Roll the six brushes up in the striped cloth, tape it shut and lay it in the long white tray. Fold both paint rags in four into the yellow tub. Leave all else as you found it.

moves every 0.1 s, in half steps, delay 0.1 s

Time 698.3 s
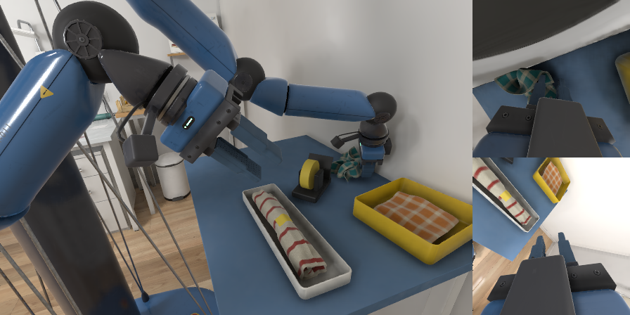C525 R510539320572570506569431480029e404543299 L591597409516593533475536410025e505520397

L500500500488502500503
L500502500488502500503
L500502500488500500503
L500502500488500500503
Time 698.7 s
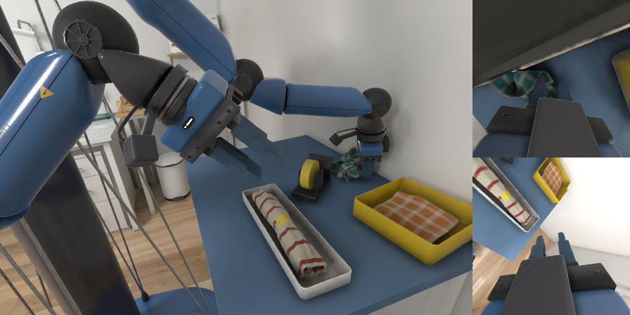C525 R510539320572570506569431480029e404543299 L591598409516596523474527407026e504521399

L500504500488502500500
L500506498488502500500
L500506498488500500500
L500506500488500502500
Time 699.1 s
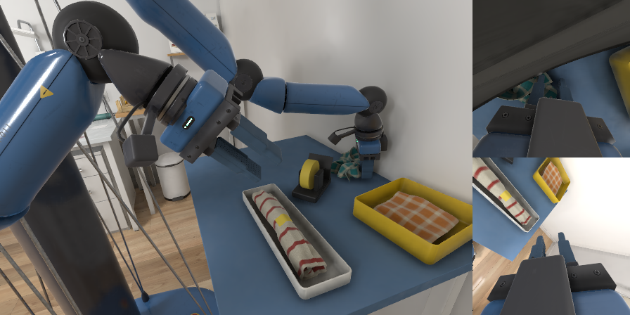C525 R510539320572570506569431480029e404543299 L591599409516598514473518405028e504521402

L498508500490502502500
L498506498
L498506498496500501500
hold
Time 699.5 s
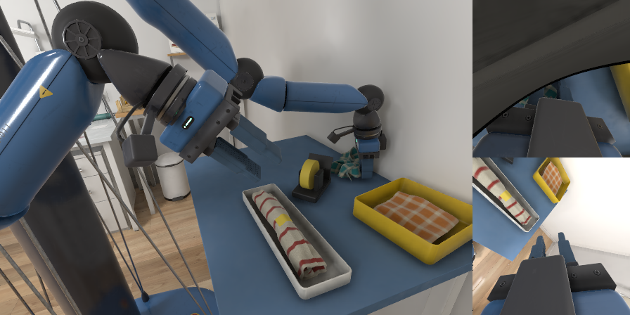C525 R510539320572570506569431480029e404543299 L591599409516598509472513405028e505521403

hold
hold
L498496498
L498488498498498502500
L498482500498496500500
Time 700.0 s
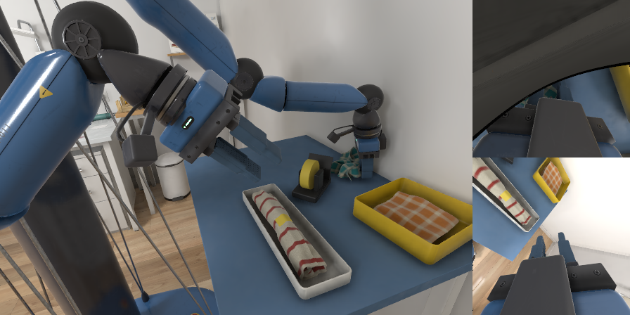C525 R510539320572570506569431480029e404543300 L591599409515599508472512405028e505521403

L498480502
L498486502498498500500
L500490500498496502504
L500494500498494500500
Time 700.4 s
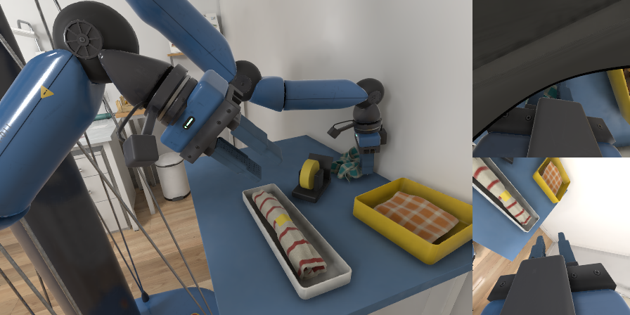C525 R510539320572570506569431480029e404543300 L591595409515599507474510404028e504522404

L498498502498494498508
L497500507498492500500
L497500507498490500510
L498498509498490498500
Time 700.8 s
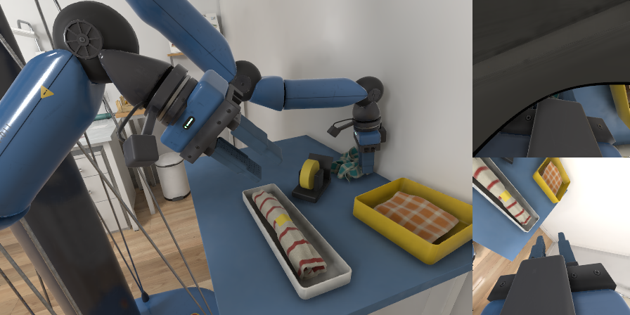C525 R510539320572570506569431480029e404543300 L590594409514599506479509403036e504522404

L496500511498492498504
L497500513498492498500
L497498513498492500500
L498498509
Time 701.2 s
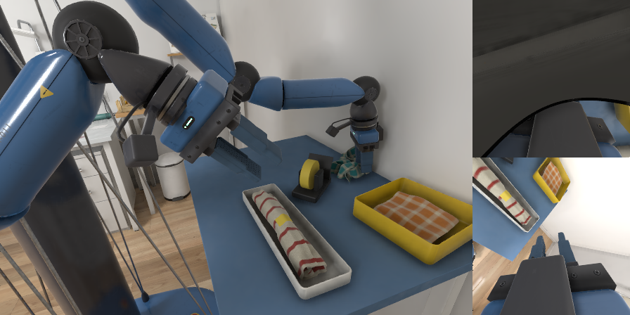C525 R510539320572570506569431480029e404543299 L590594412515599505486507401044e502523405

L498500502500498500500
L500500500
hold
L500500500
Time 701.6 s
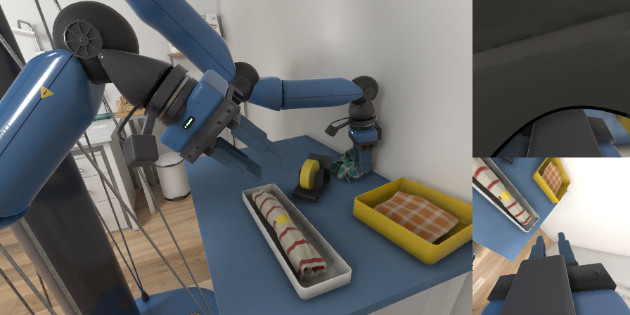C525 R510539320572570506569431480029e404543299 L590594413514599505489507401044e502523406

L500504500502500500500
L500508500504500499500
L500508498506500501500
L500508498506498501500
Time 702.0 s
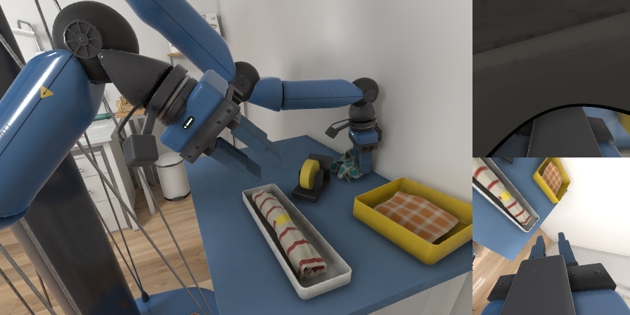C525 R510539320572570506569431480029e404543299 L589596413514599507489509401044e503523405

L500510500506498501500
L498510500506500501500
L500508500506500499500
L500510498504500499500
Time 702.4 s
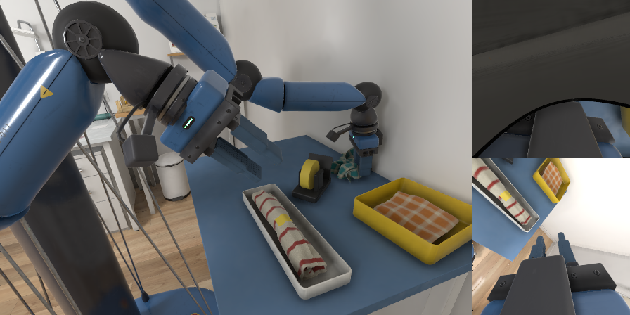C525 R510539320572570506569431480029e404543299 L590598413514598512489514402044e504522404

hold
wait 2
L498502500
L498504500
hold
